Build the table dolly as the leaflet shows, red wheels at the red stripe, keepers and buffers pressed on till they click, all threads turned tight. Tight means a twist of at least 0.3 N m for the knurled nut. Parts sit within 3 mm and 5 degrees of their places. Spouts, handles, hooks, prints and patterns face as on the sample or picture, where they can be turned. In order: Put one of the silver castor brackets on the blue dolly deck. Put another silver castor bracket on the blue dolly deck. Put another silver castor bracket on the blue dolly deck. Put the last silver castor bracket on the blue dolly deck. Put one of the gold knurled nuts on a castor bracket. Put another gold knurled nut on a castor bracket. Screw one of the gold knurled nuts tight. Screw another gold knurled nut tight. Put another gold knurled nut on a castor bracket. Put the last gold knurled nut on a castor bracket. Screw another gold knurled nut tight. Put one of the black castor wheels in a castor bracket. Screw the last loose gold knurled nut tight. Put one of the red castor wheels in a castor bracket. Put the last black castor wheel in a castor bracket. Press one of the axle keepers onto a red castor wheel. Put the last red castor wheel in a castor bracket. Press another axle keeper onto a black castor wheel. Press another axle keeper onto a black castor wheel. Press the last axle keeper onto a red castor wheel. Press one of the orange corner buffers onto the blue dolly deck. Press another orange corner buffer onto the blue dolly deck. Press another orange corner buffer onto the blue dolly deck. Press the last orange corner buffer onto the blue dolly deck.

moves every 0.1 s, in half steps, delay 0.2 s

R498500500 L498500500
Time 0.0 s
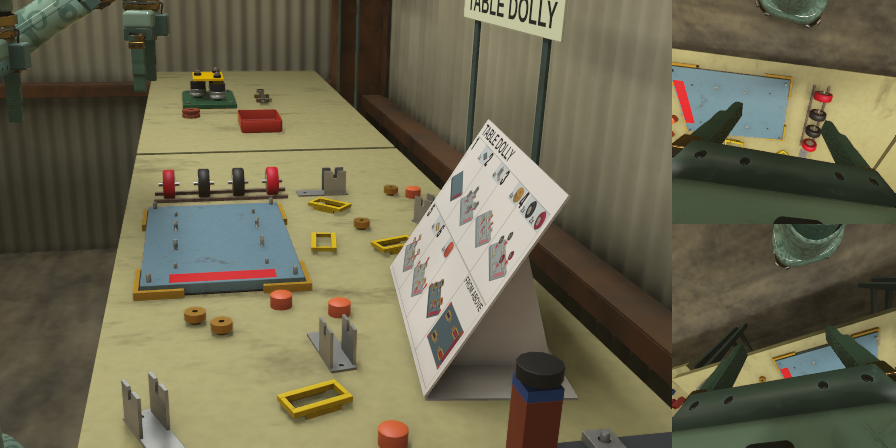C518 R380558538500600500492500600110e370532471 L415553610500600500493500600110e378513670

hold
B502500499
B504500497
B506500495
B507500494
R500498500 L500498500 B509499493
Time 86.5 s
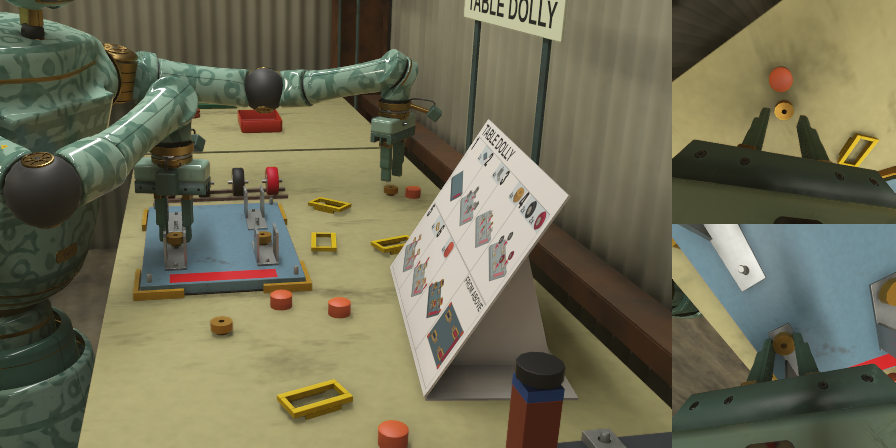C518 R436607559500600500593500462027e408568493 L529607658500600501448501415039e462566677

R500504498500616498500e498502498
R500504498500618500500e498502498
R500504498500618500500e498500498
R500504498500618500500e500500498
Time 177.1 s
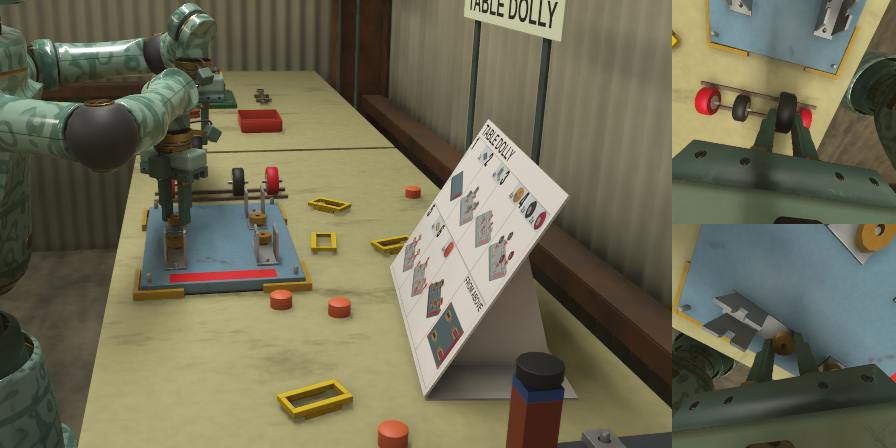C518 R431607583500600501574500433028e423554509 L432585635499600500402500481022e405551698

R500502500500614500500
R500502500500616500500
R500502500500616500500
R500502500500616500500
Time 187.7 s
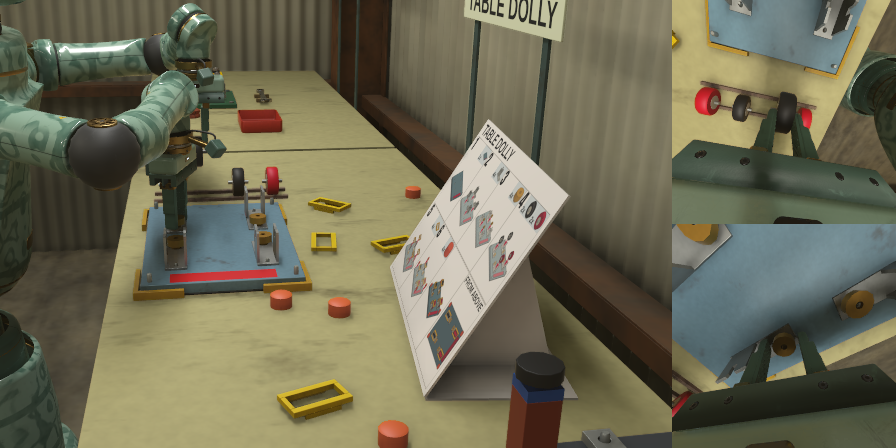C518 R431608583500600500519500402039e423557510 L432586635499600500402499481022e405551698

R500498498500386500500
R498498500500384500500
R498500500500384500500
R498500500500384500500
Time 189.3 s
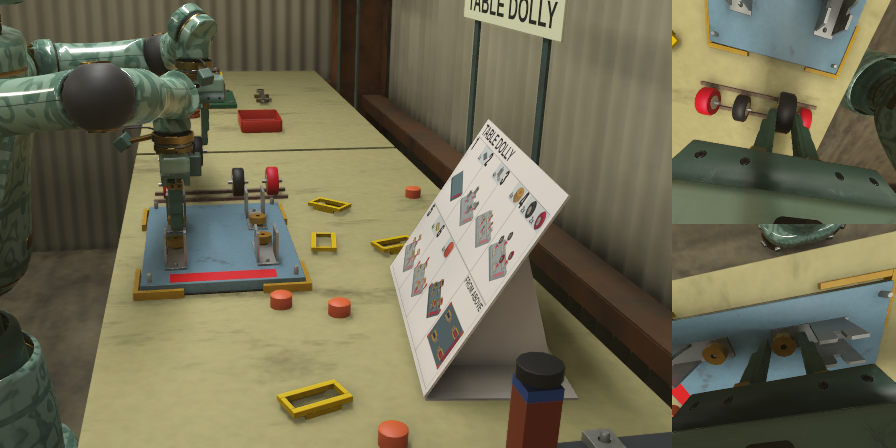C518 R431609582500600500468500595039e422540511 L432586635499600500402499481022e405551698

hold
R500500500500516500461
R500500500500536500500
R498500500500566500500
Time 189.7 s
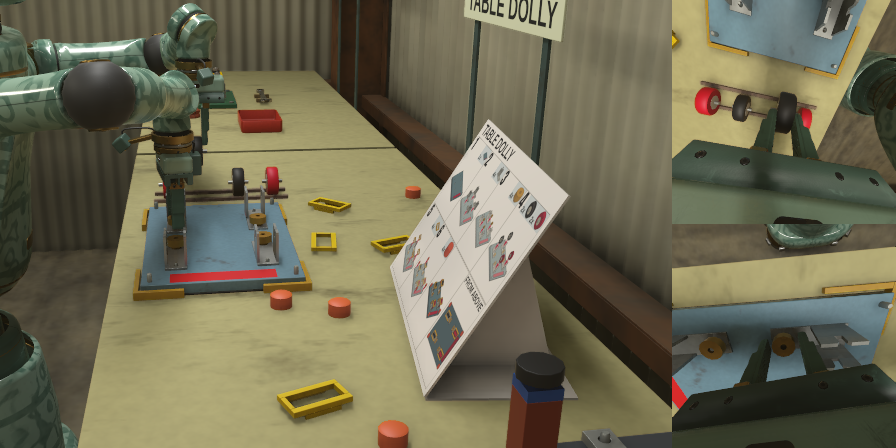C518 R431608582500600500475500597029e422540511 L432586635499600500402500481022e405551698

R498500500500596500500
R498500500500612500500
R498500500500614500500
R500500500500612500500
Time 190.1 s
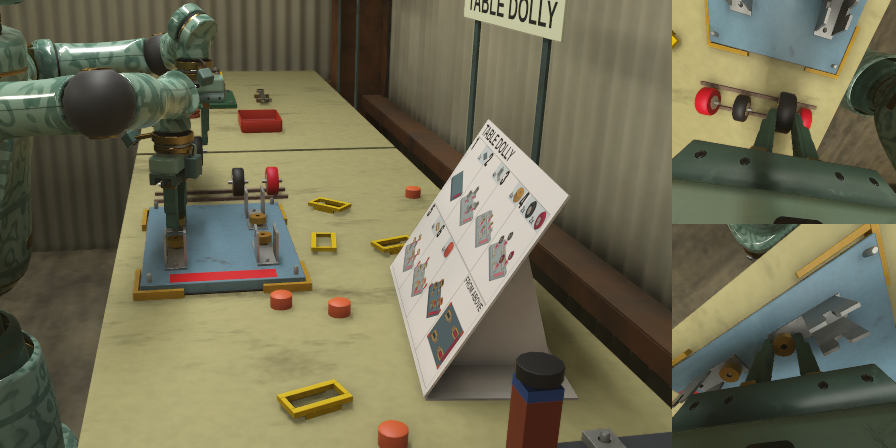C518 R431608582500600500536500593029e423543510 L432586635499600500402499481022e405551698

R500500500498612500500
R500500500498614500500
R500500500500614500500
R500500500500612500500
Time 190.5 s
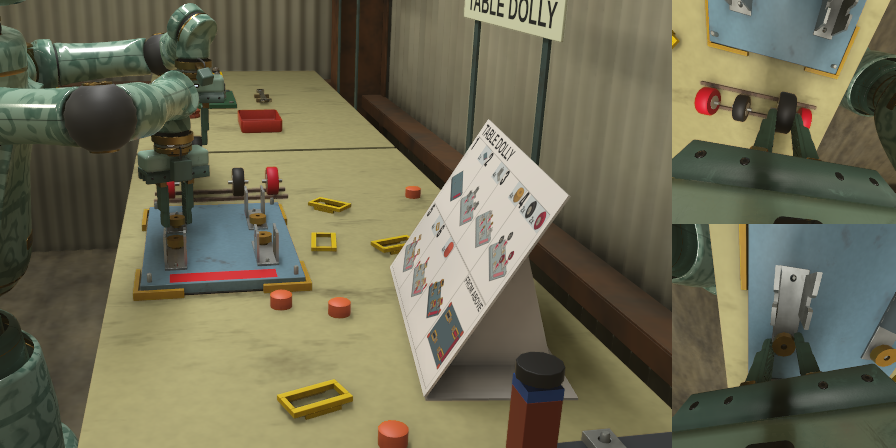C518 R431608582500600501594500533029e423548510 L432586635499600500402500481022e405551698

R500500500500612500500
R500500500500614500500
R500500500500614500500
R500500500500612500500
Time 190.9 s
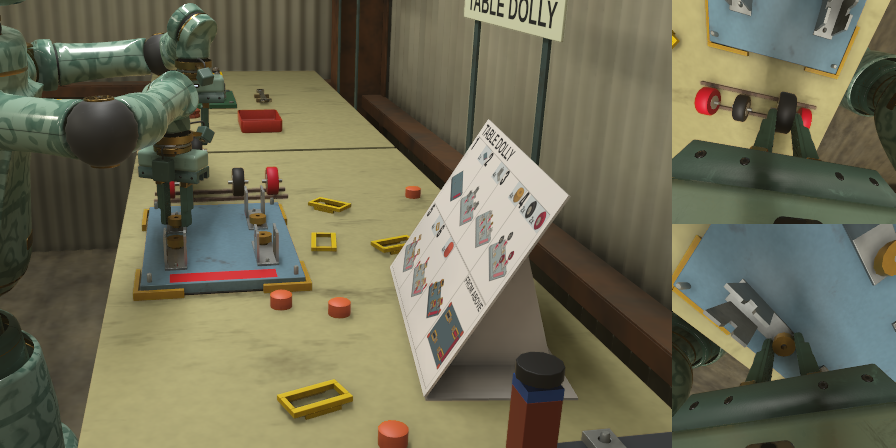C518 R431608582500600501580500440029e423553509 L432586635499600500402500481022e405551698

R500500500500612500500
R500500500500614500500
R500500500500612500500
R500500500500612500500
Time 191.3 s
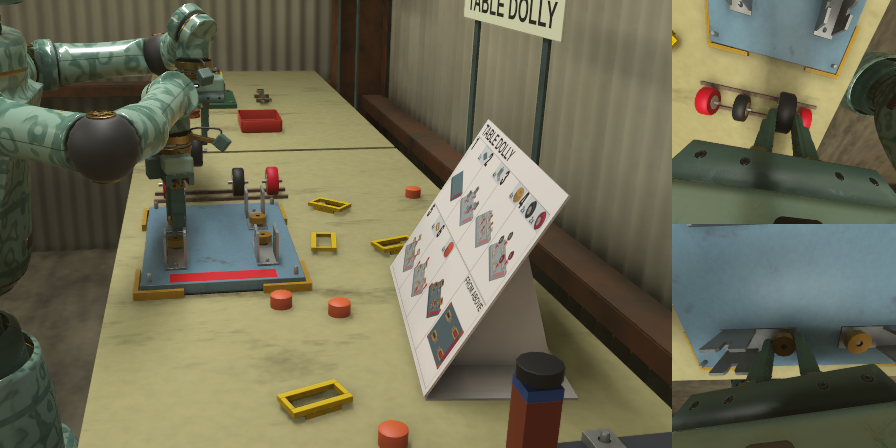C518 R431609583501600501517500401029e423558510 L432586635499600500402500481022e405551698

R500500500500612500500
R500500500500612500500
R500500500500614500500
R500500500500612500500
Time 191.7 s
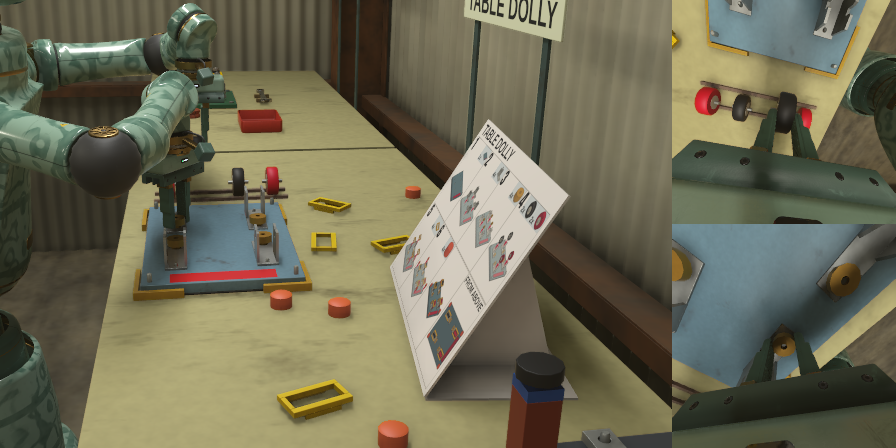C518 R431609583500600500428500430029e423564510 L432586635499600500402500481022e405551698

R500500500500614500500
R500500500500614500500
R500500500500612500500
R500500500500612500500
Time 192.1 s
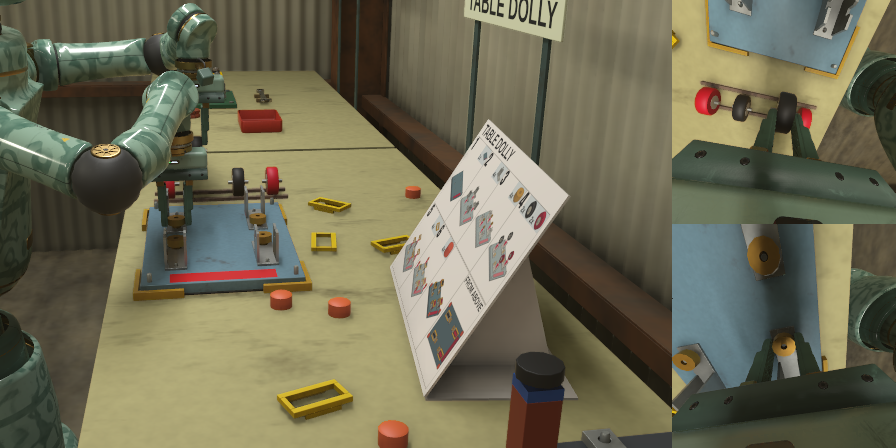C518 R431609583500600500400500499029e423570512 L432586635499600500402500481022e405551698

R500500500500606500500
R500500500500564500500
R500500500500522500500
hold
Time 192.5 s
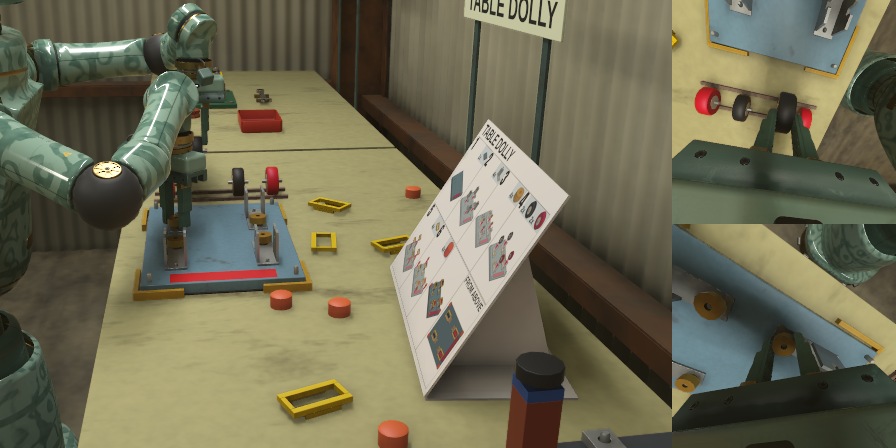C518 R431609583500600500424499564029e422575513 L432586635499600500402500481022e405551698

hold
R500500500500498500510
hold
hold
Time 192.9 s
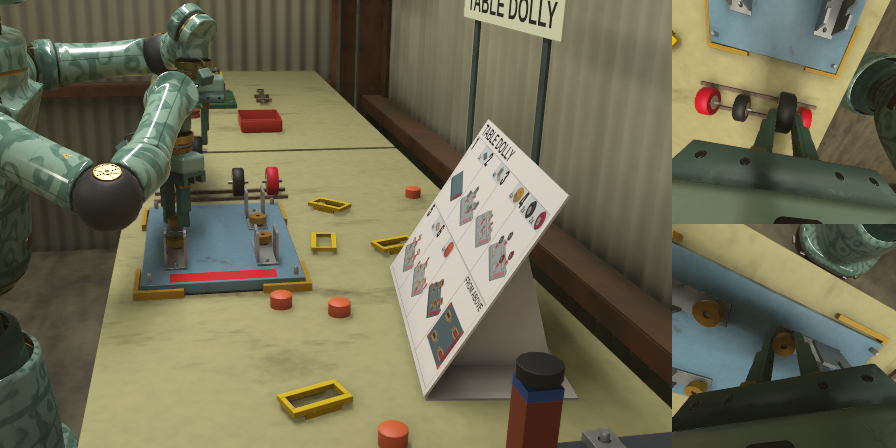C518 R431609583500600500425500566039e422575513 L432586635499600500402500481022e405551698

hold
R498498498500490500500
R498498498500450500500
R498498500500408500500
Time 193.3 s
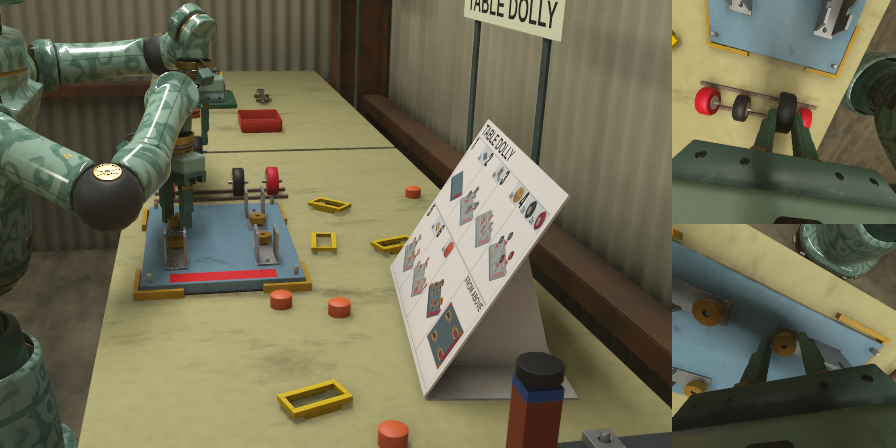C518 R431609582499600500419499559039e422575513 L432586635499600500402499481022e405551698

R498498500500390500500
R498500500500388500500
R498500500500388500500
R500498500500386500500
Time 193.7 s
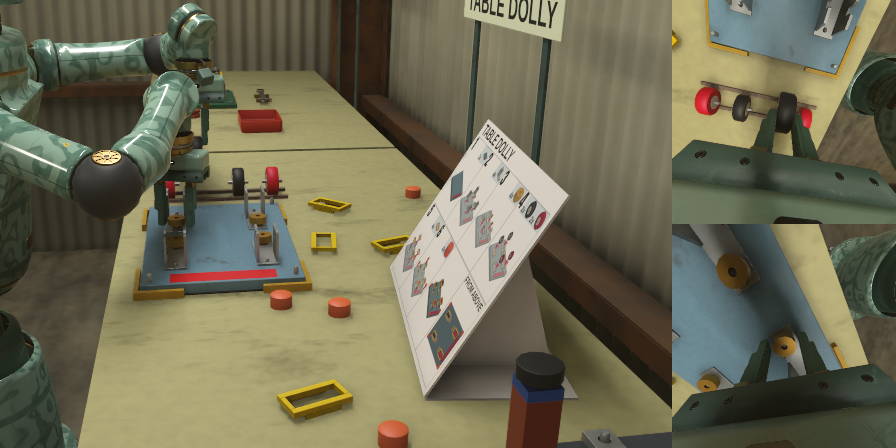C518 R431609582500600500402500481039e423569512 L432586635499600500402499481022e405551698

R500498500500386500500
R500498500502388500500
R498498500502386500500
R498498500500386500500
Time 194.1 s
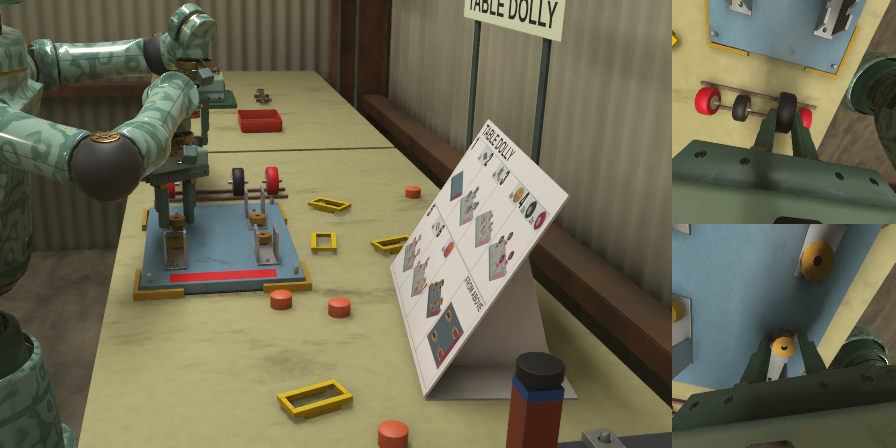C518 R431609582500600500452501412039e423562510 L432586635499600500402499481022e405551698

R500498500500388500500
R500498500500388500500
R498498498500386500500
R498498498500386500500
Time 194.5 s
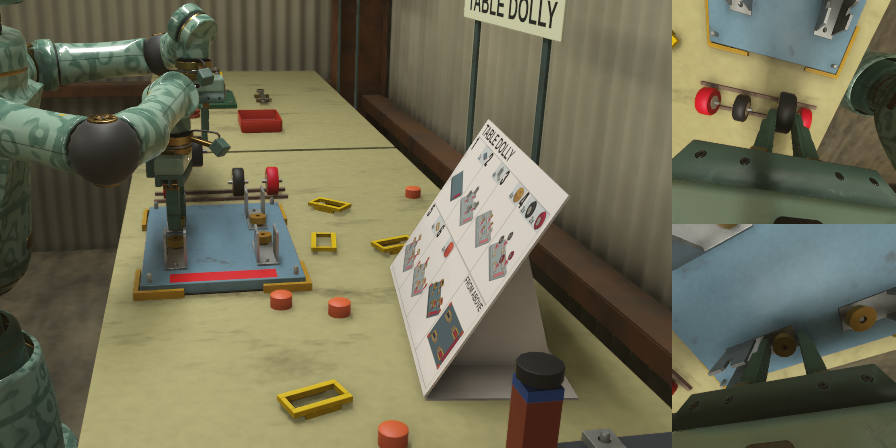C518 R431609582500600500536500407039e423556510 L432586635499600500402499481022e405551698

R498498500500386500500
R500498500500388500500
R500498500500388500500
R498498500500386502500
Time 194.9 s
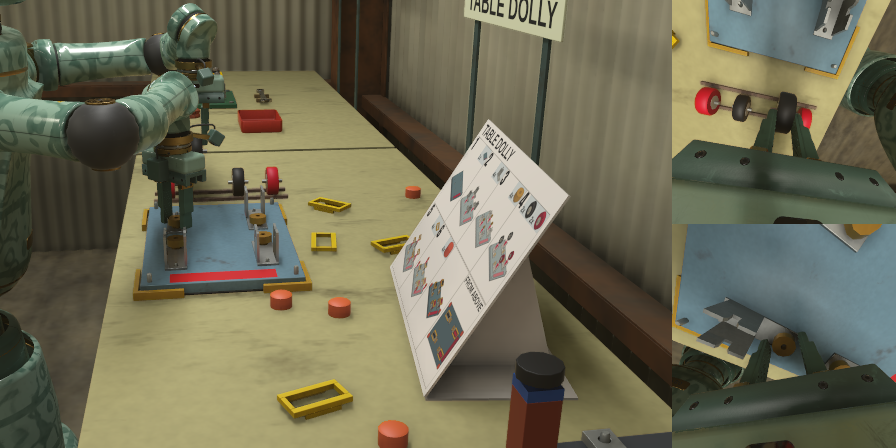C518 R431609582500600500591500458039e423551510 L432586635499600500402499481022e405551698

R498500500500386502500
R498500500500386500500
R498498500502386500500
R500498500500386500500
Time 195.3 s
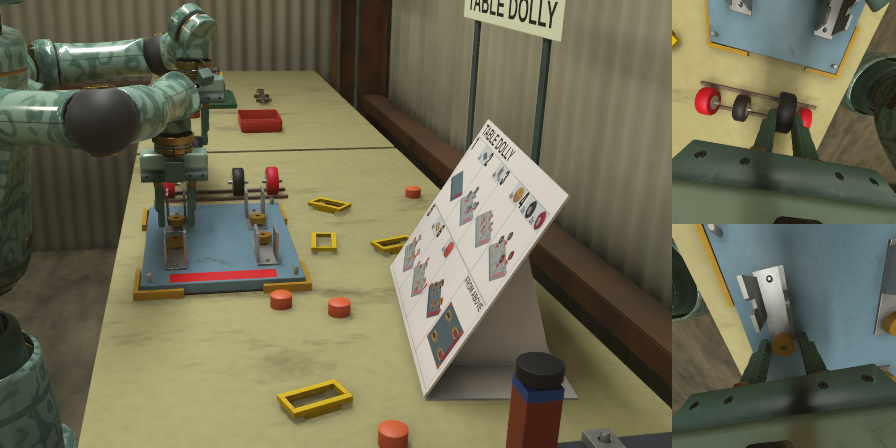C518 R431609582500600500585500552039e423547510 L432586635499600500402499481022e405551698

R500498500500386500500
R498498500500394500500
R498498500500436500500
R498498500500478500500
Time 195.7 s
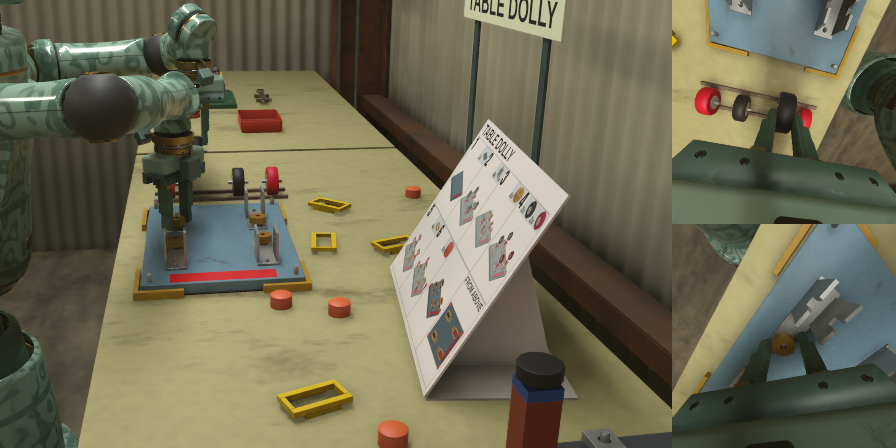C518 R431609582500600500528500596039e423543511 L432586635499600500402499481022e405551698

hold
hold
R500500500500540500461
R500500500500582500500
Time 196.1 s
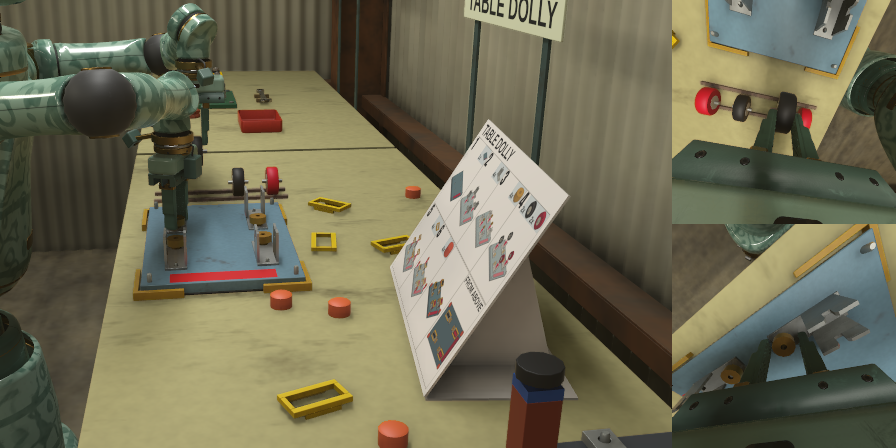C518 R431609583500600500522500597038e423542511 L432586635499600500402499481022e405551698

R500500500500604500500
R500500500500612500500
R500500500500614500500
R500500500500616500500
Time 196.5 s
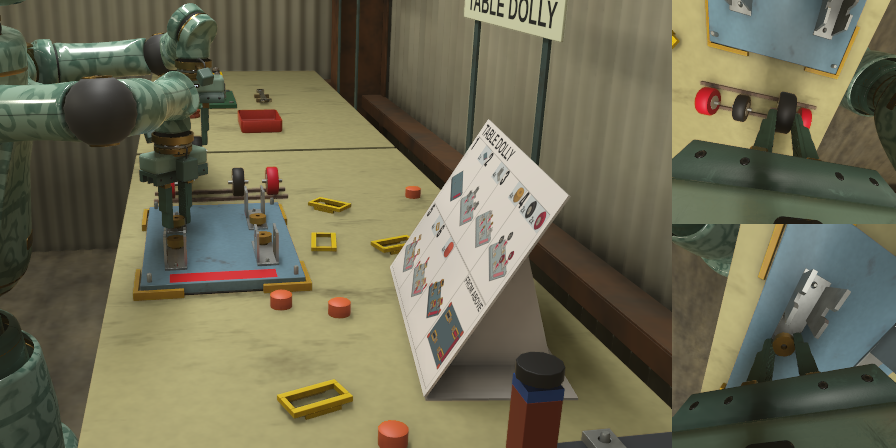C518 R431609582500600500579500561027e423546510 L432586635499600500402500481022e405551698

R500500500500616500500
R500500500500616500500
R500500500500616500500
R500500500500616500500
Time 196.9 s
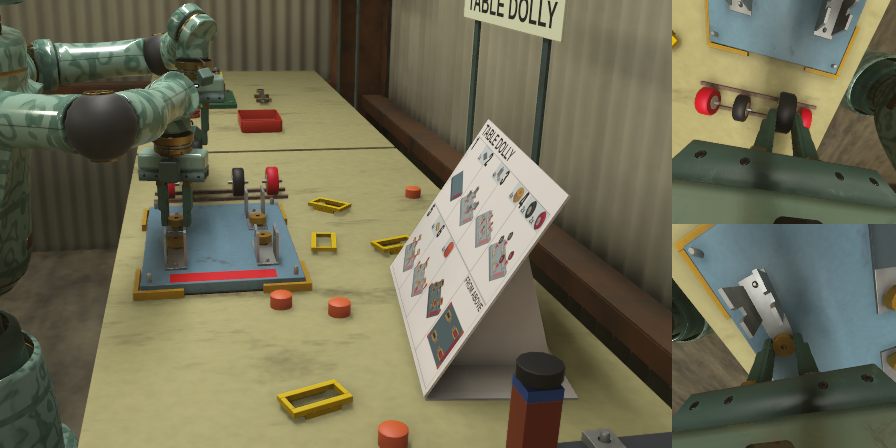C518 R431609582500600501594500467027e423551509 L432586635499600500402500481022e405551698

R500500500500616500500
R500500500500614500500
R500500500500616500500
R500500500500616500500
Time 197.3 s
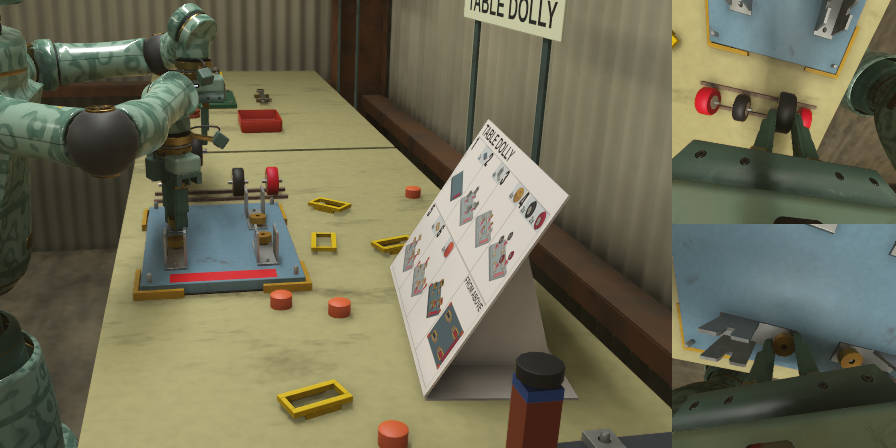C518 R431609583500600501534501406027e423556509 L432586635499600500402500481022e405551698

R500500500500616500500
R500500500500616500500
R500500500500616500500
R500500500500616500500
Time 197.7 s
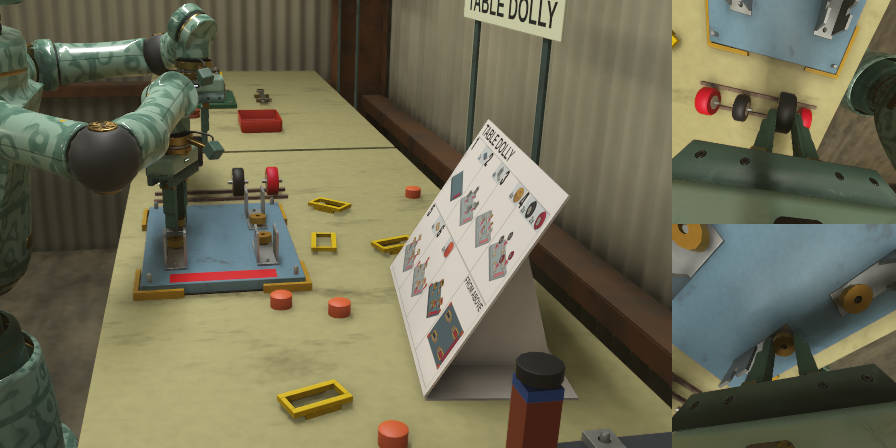C518 R431609583501600501458501409027e423562510 L432586635499600500402500481022e405551698

R500500500500614500500
R500500500500616500500
R500500500500616500500
R500500500500614500500
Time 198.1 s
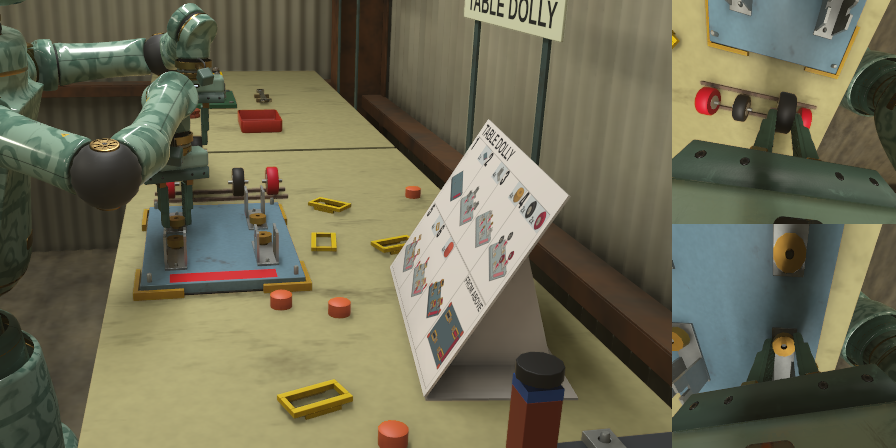C518 R431609583500600500401500486027e423568511 L432586635499600500402500481022e405551698

R500500500500616500500
R500500500500606500500
R500500500500566500500
R500500500500524500500
